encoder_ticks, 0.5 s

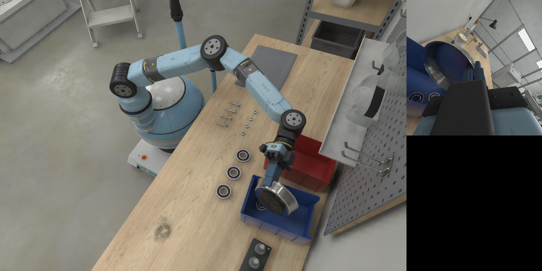R joints -120 70 -76 65 -20 55 35, 383 839 229, 99 6 -10, 12 -57 82, 7. Camera 683 859 982, -41 -33 -85, -50 86 -10
685,2841,1187,2786,1823,2670,2448,7

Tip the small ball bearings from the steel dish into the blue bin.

680,2852,1176,2791,1814,2665,2457,0
